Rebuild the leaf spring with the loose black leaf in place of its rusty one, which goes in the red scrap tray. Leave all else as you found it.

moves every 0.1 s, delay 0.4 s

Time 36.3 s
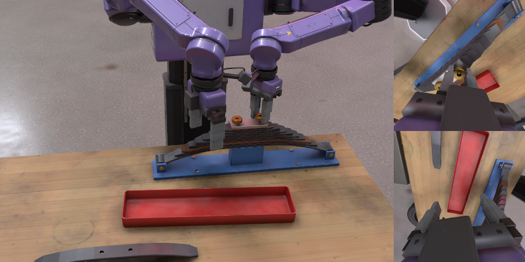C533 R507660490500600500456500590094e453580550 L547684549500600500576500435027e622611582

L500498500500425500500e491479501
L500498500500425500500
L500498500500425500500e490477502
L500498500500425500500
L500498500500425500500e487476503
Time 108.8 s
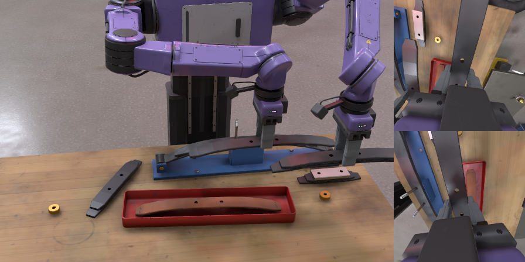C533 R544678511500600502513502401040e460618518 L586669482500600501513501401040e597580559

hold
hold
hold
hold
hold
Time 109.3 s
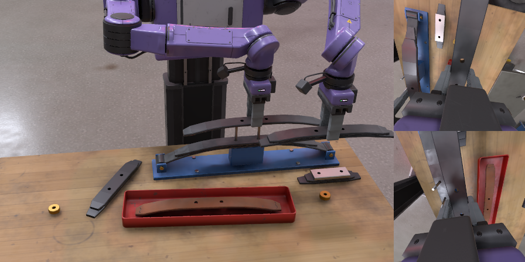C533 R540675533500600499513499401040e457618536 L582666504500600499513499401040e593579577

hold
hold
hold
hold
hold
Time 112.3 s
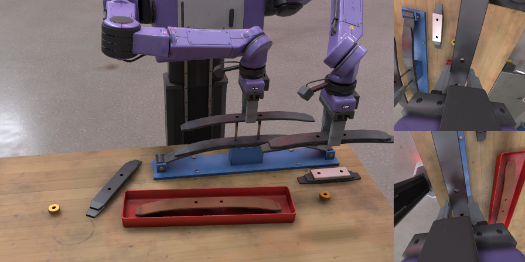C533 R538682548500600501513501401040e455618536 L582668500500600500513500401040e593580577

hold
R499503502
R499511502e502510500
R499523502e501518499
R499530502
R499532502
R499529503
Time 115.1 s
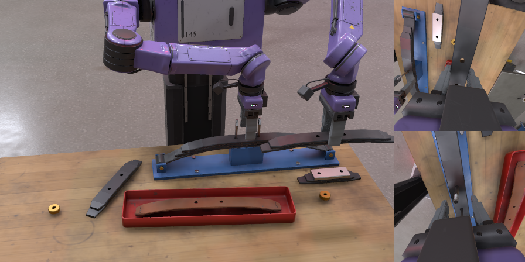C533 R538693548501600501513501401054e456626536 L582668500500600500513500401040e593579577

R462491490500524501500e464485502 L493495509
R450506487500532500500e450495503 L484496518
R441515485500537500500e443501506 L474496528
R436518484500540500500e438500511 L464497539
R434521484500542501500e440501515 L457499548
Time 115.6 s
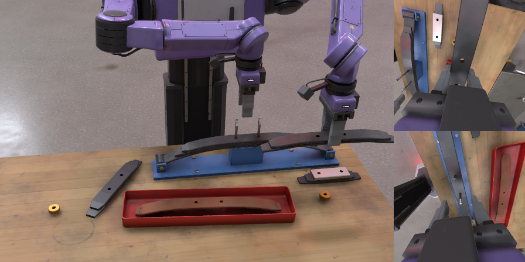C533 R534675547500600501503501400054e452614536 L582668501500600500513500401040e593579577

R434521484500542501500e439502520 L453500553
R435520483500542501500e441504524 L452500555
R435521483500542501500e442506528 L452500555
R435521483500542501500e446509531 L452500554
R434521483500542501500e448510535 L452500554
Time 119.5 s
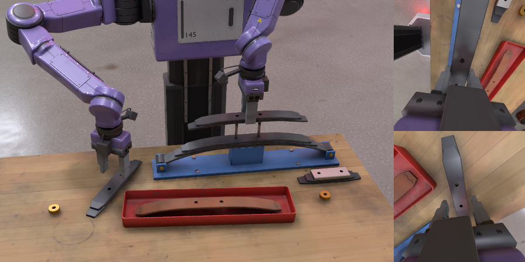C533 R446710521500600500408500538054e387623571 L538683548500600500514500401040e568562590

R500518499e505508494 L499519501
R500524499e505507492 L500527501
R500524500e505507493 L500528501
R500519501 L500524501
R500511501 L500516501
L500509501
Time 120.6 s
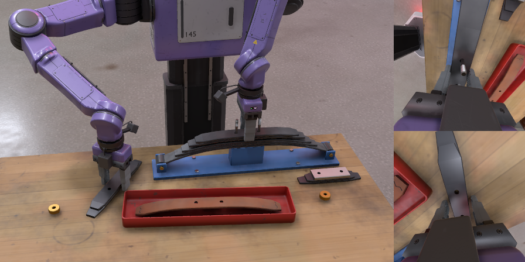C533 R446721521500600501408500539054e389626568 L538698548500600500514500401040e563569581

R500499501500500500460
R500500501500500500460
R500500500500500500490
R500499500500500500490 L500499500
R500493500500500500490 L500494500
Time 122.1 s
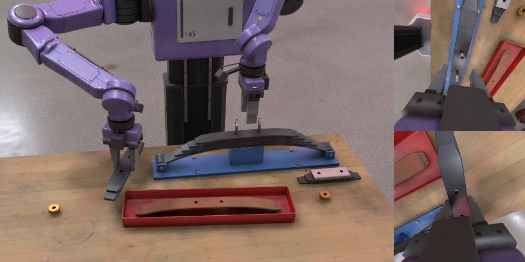C533 R456705524500600500401500517040e389622567 L539680548500600500514500401054e570561591

R563467519500460499500 L565524481e535517486
R562467518500461499500 L566525481e536519486
R562467518499461499500 L566525481e537521487
R562467518499461499500 L566525481e536523488
R562468519499460499500 L565525481
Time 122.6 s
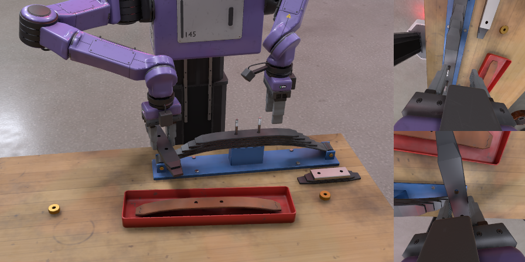C533 R481693531500600501409500459040e401617554 L558680542500600501513501401054e582561593

R562468519500460500500e557491480 L558530483
R561468518500460500500 L549535486
R561467518500461499500 L534540491
R559469517500462499500e558494493 L521541494
R553478517500466499500 L509535498
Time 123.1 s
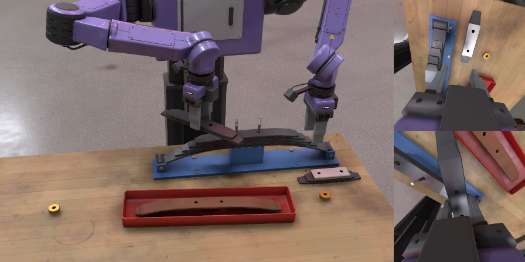C533 R507680539500600501446501416040e422611542 L584690534500600501514501401054e597570587

R544491514499472499500 L502527499
R531509510499481499500 L499515500
R519523506499488499500e520521498
R508528503 L499501500
R502524501
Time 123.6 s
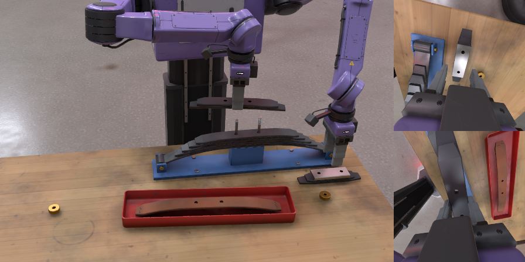C533 R532670546499600501499501400040e447609537 L597706531500600501514501401054e604582580

R499513500
hold
hold
hold
hold
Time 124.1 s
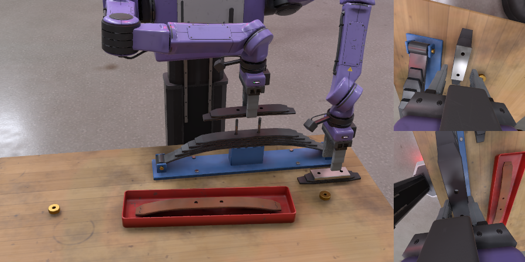C533 R539679548500600500514500401040e456616536 L596709531500600500514500401054e603584578

hold
R499498500
hold
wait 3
R500499500
R500501501
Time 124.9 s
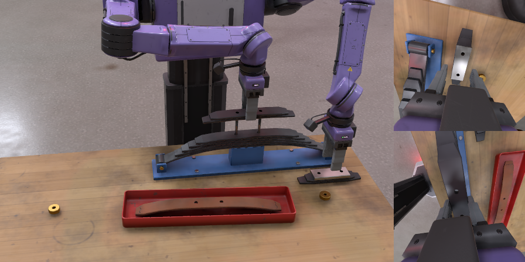C533 R538680548500600500513500401040e455617536 L596709531500600500514500401054e603584578

R500505501
R500506501
R500504501
hold
hold
R499497501
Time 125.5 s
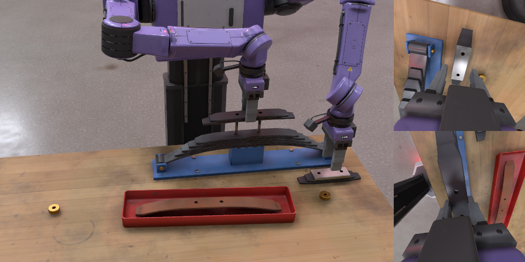C533 R538682548500600500513500401040e456617536 L596709531500600500514500401054e603584578

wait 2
R500504501 L500507500500501500500
R500513501e500511499 L501515499
R500523501e501519500 L501525499e502519488
R500527500e500520500 L501530499
R500523500e501516501 L500530500
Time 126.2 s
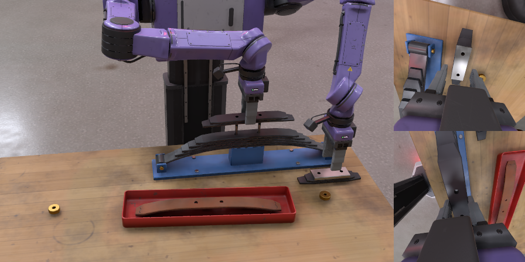C533 R538683548500600500513500401040e456618536 L596709531500600500514500401054e603584578

R500514501e501509500 L500524501
R500505501e499502500 L499514501
R499501502
hold
hold
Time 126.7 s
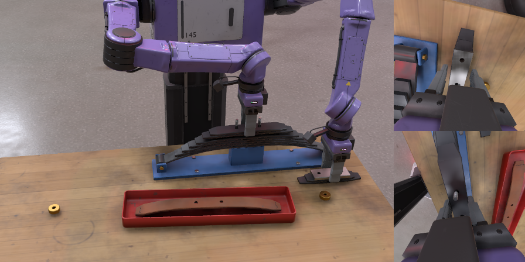C533 R538693548500600500513500401040e456625536 L597719530500600501513501401054e604592574

hold
R499501501501500500514 L500499500500500500460
L500499500500500500460
L500499500500500500460
L500500500500500500490
R500499500 L500499500500500500490
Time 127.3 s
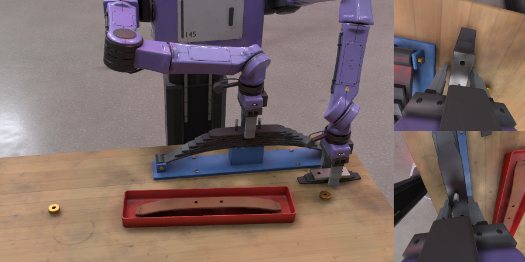C533 R538695548500600500513500401040e456626536 L597722531500600500513500401054e603594572

R500493500 L500494500500500500490
R500484500 L500486500
R500470500 L500471500
R498457500e497474500 L499456500
R494450499499499499500e491474500 L495442502
R487453496499498500500 L490438503
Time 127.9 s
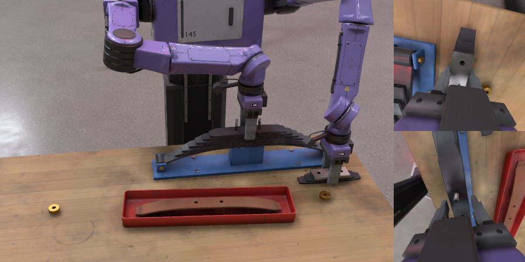C533 R538695548500600501513501401054e456626536 L597722531500600501513501401040e603594572

R473469491500495500500 L481439505e494461528
R459487484500493500500 L472443508e489464527
R445503479500490500500 L460450512e482466524
R436511476500489500500 L449456515e475468520
R432515475500488500500 L441462518e470471516
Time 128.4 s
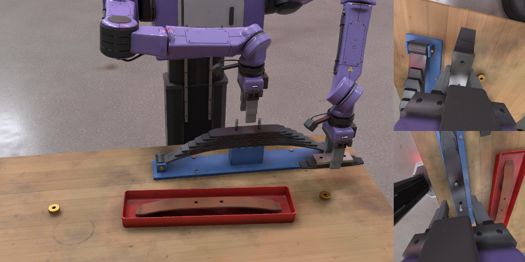C533 R537679547501600500514500401054e454616536 L596706531500600501513501401040e603582579

R431516475500489500500 L438466520e468475515
R432517474500488501500 L437469520e467477515
R432517474500488501500 L437470520e467480515
R432517474500488501500 L437470520e468482515
R432517474500489501500 L438471520e469485515
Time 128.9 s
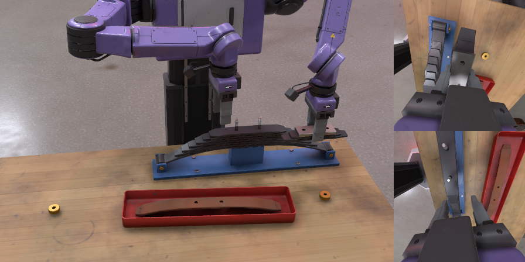C533 R516678539501600501527500404054e432619538 L580687535500600501513501401040e596568588

R432517474500489500500 L441476519e471488513
R432517474499488500500 L448484517e473493508
R433516474499488500500 L460500513e476499498
R433517474499488501500 L473515509e479505489
R433516473500488501500 L486522505e483509485
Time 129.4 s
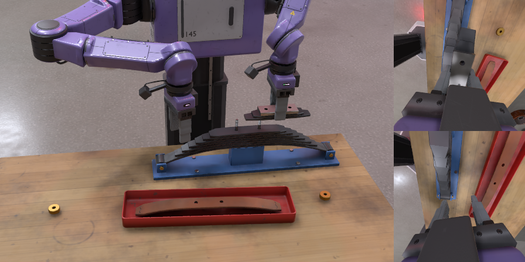C533 R488685528501600501543501410054e407625549 L554675543500600501513501401040e582560594

R433517473500488501500 L494520502e489509487
R433516474500488500500 L499511501e494506492
R433516474499488500500 L500504501e498503496
R433516475499488500500 Le500501499
R433516474499488500500
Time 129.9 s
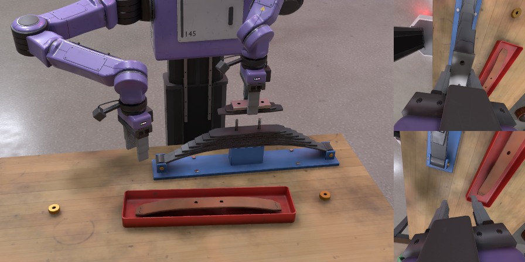C533 R460692516501600501557500418054e392628564 L539677548500600501513501401040e572559593

R432516474500488501500
R434517474500489501500
R443521478499490501500
R455525483499492500500
R472525490
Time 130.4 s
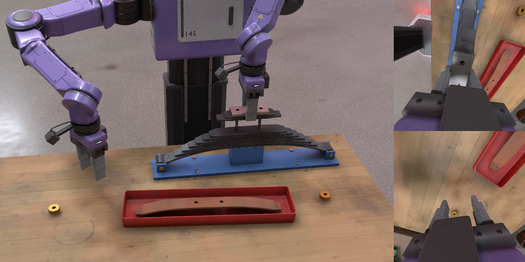C533 R432699505501600501570500429054e386628573 L538680548500600501513501401040e570561591

R486522495499497500500
R496514498
R500507500
hold
R501500501500500500500
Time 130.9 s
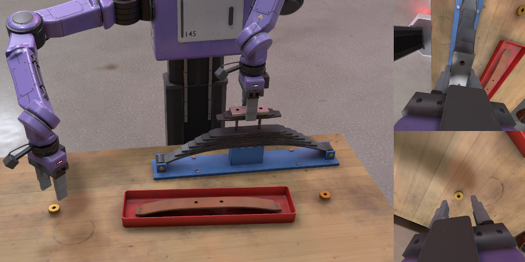C533 R410708496501600501579500439054e386629573 L538680548500600501513501401040e570561591

hold
hold
L500499501
L500501501
L500504501
L499506501
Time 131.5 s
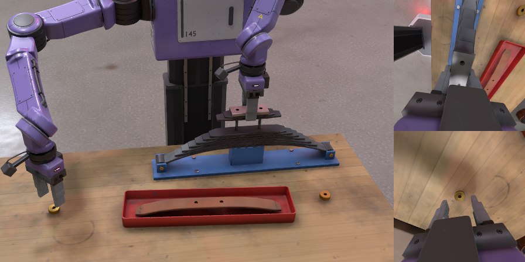C533 R409712496500600501580500440054e387630572 L538680548500600501513501401040e570561591

hold
L500501501
hold
hold
hold
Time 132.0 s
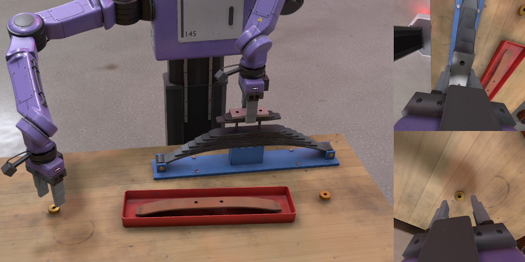C533 R409712496500600501580500440054e387630572 L538683548500600501513501401040e569561590

hold
R500504501 L500502500
R501509501 L499508500
R501518501 L500515501
R501524500e504509496 L500517500
R500525500e505511494 L500515501
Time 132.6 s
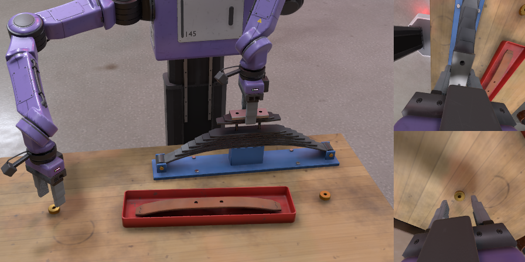C533 R409712496500600501580500440054e387630572 L538683548500600501513501401040e569562589

R500520501 L500510500
R500511501
hold
R500501501
hold
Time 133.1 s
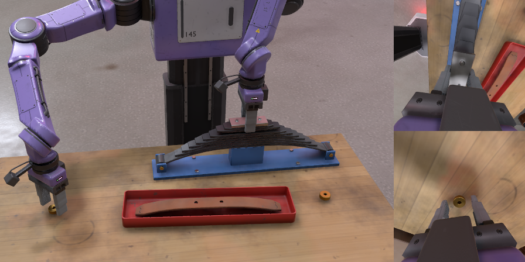C533 R409720496500600501580500440054e388632570 L538690548500600501513501401040e566565586

hold
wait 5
R501499500500500500460 L500500501500499500514
R501499500500500500460
R501499500500500500464
L500501501
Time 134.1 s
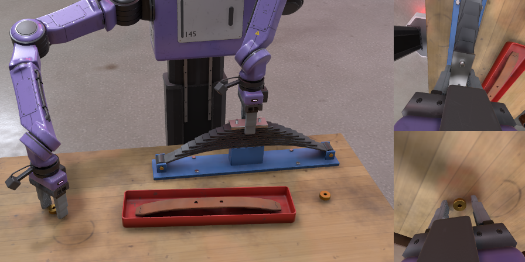C533 R409722496500600501580500440054e388633570 L538691548500600501513501401040e566566585

R500496500 L500498500
R500490501 L500491501
R503480502500498500500 L500479500
R510469505500494500500 L500466501e516484520
R522463509500485500500 L503459498e521484523
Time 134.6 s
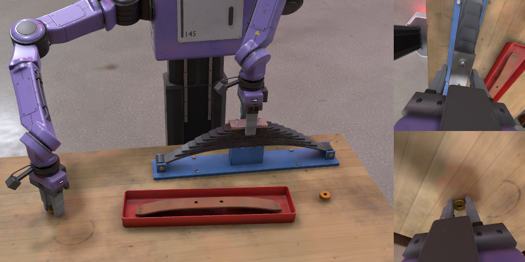C533 R409722496500600501580500440029e389633570 L538691548500600501514501401054e565566585

R538465516500475500500 L509461494
R550471521500466500500 L519474486
R559477524501460500500 L530491477
R562479525501458500500 L540507469
R564480526501457500500 L547519463e525518477
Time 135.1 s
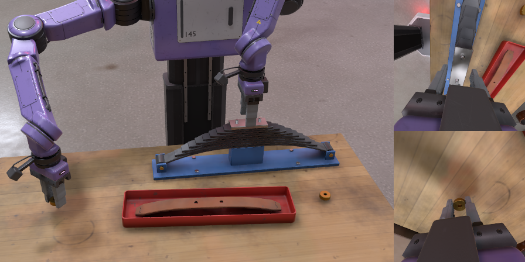C533 R412714497500600500583500445029e387631572 L538682548500600500514500401054e569561590

R564480527500457499500e507503489 L551524461e526523474
R564480527500457499500 L553525460e527526474
R564480527501457499500 L553525461e526528476
R564480527501457499500 L553525460e526530477
R564480526500457500500 L552526460e526533478
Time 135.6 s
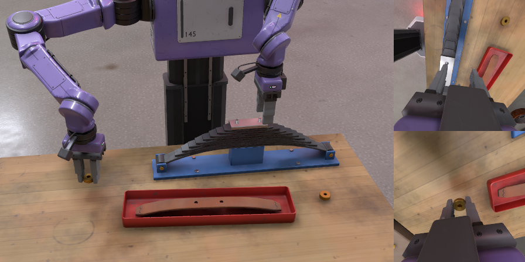C533 R435703506500600500600500495029e386628572 L550678539500600501514501401054e579563589

R564480526500457499500 L552526459e525536479
R564479526500457500500 L548529463
R563479527501457499500 L542534468
R563479527500457500500e539500465 L531539477
R563480527500457499500e544501466 L519542485
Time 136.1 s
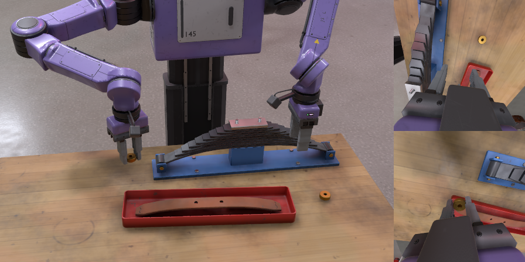C533 R461695518500600501584500554029e392630564 L572688523500600501514501401054e590575579

R563479527500457499500e549501467 L509538492
R563479527500458499500e553500469 L503531497
R563479527500458499500e557500472 L501520499
R563480527500458499500e561498475 L500511500
R562480526500458499500e561498480
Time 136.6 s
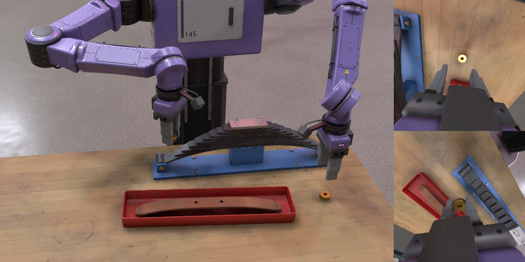C533 R487686529500600500536500593029e406631550 L588703511500600502514502401054e597591571

R559481525500460499500e561498485
R551486522500465499500e555502491
R540498518500472500500
R527508512500481500500
R515515506
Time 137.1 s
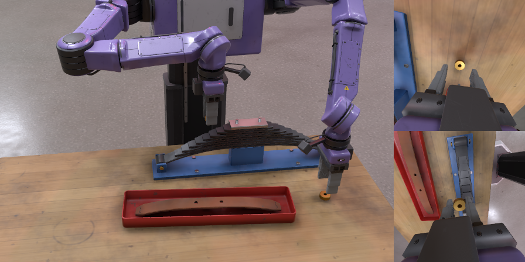C533 R514678540500600501475499597029e430630539 L589712510500600501514501401054e597597568

R506514502500496499500
R501509501
R500504500
hold
R500500500
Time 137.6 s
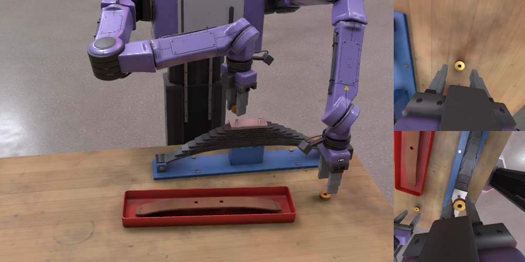C533 R530677547499600501441499581029e447632536 L589711510500600501514501401054e597597568

hold
R500500500500501500500
R499503500500505500500
R499506500500509500500
R498509501500509500500
R499510501
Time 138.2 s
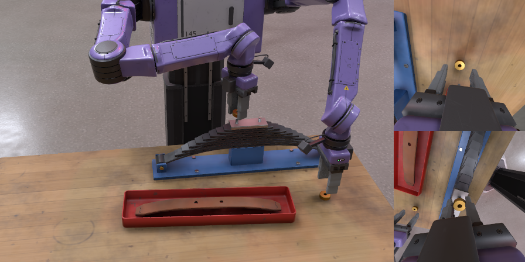C533 R530680547500600501440500580029e447634537 L589711510500600501514501401054e597597568

hold
hold
R500501500
hold
hold
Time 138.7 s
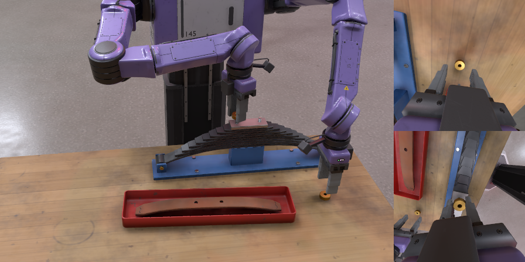C533 R530682547500600501447500585029e447635537 L589711510500600501514501401054e597597568

hold
R500502500 L500505500
R500504500500504500500 L500510499
R500504501500524500500e499496499 L500519499
R499502501500548501500e501489498 L500525500
R500502501500568501500 L500525500
R500502501501576501500e501478497 L500521500
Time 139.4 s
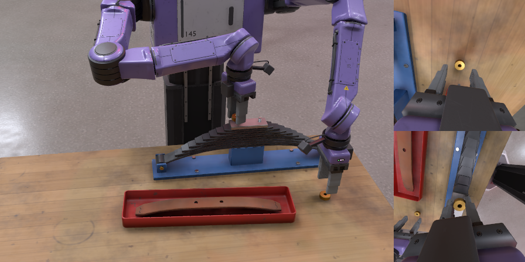C533 R530683547500600501448500585029e447636537 L589712510500600501514501401054e597597568

R500502500501578500500 L500512500
R500502500501578500500e499475498 L500506500
R500502500501578501500e501473498
R499502500501578501500e503474500
R499502499501578501500e503475500
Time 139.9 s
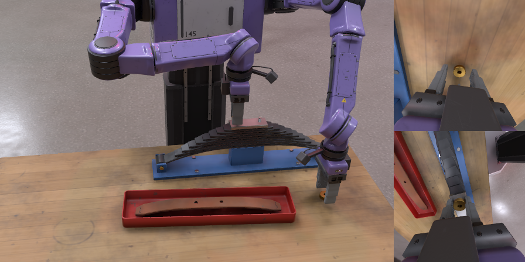C533 R530684547500600500509500600029e447630536 L589720510500600501513501401054e596603565

R499502499500578501500
R499502499500578501500e505473502
R499502499500578501500e506473503
R498502499501578501500
R498502499501578501500e505475504
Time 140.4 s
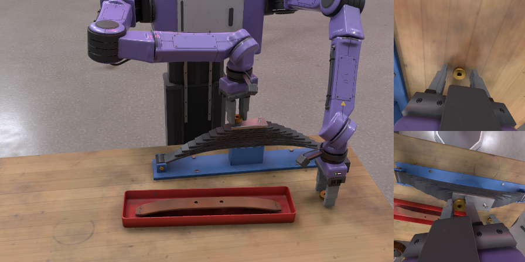C533 R530684547501600501593499537029e447620536 L589722510500600501514501401054e596605565

R498502499501578501500
R498502499500578501500e508474506
R498502500501578501500
R498502500501578502500e511471509
R497502500501578502500
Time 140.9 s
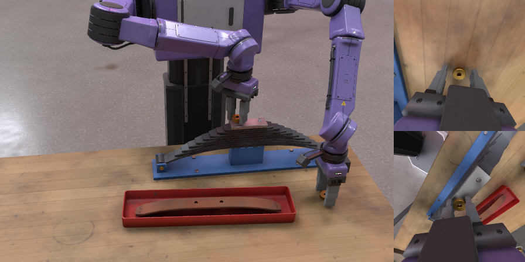C533 R530684547501600501574500433029e449608537 L589722510500600501514501401054e596604565

R497502500501578502500e513471512
R498502501501578501500
R498502501501578501500e515471516
R498502501501578501500
R498502501501578501500e519471520
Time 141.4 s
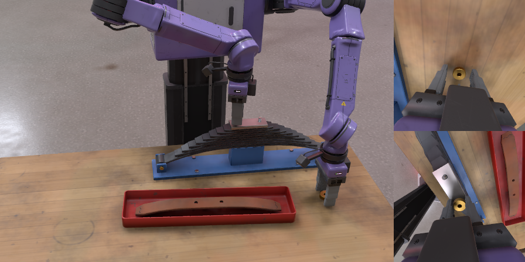C533 R530684547501600500473500404029e453596540 L589722510500600501514501401054e596604565

R498502501501578501500
R498502501500578501500e522474523
R498502501500578501500
R499502501500574501500
R499502501500553501500e519484520
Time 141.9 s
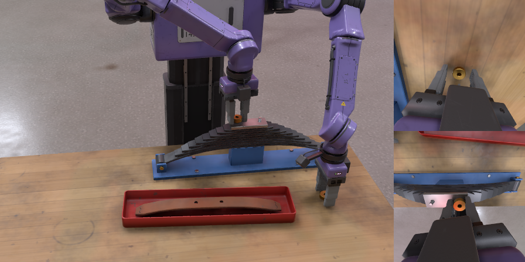C533 R530684547501600501402501481028e459584547 L589722510500600501514501401054e596604565

R499502501500529501500
hold
hold
hold
R499502501501500501511
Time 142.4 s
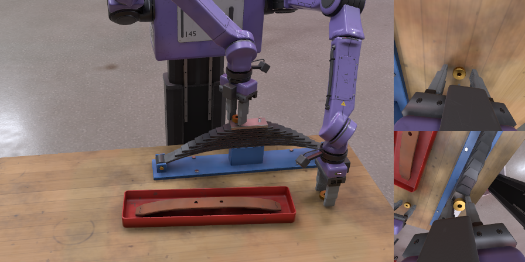C533 R530684547501600500435500576028e468573558 L589722510500600501514501401054e596604565

hold
hold
R500500500500500500500
R500500500500496500500
R500500500500476499500
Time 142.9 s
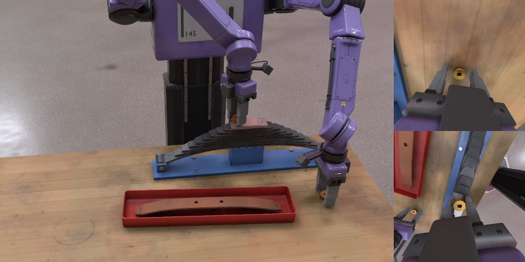C533 R530684547500600500442500581040e469573558 L589722510500600501514501401054e596604565

R500500500500454499500e484514483
R500499500500436499500
R499500500500429500500e477525474
R499499500500427500500
R500500500499426500500e479530476
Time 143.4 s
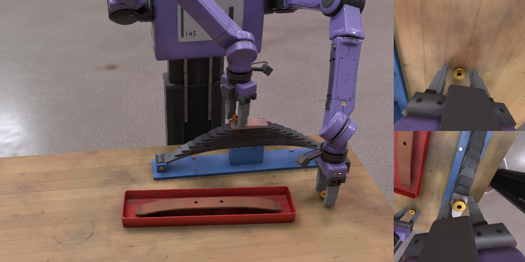C533 R530685547500600501437499577039e469573557 L589722510500600501514501401054e596604565

R500500500500426499500
R500500500500426499500e482531481
R500500499500427499500
R500500500500427499500e486530485
R500500500499427500500
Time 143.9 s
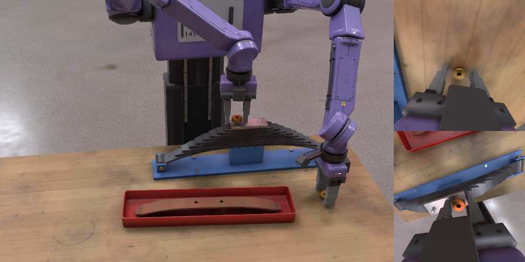C533 R530684547500600501400500491039e460583548 L589722510500600501514501401054e596604565

R500500500499427500500e488530488
R500499500499427500500
R500500500500427500500e491529491
R500500500500426499500e490530492
R500500500500426499500
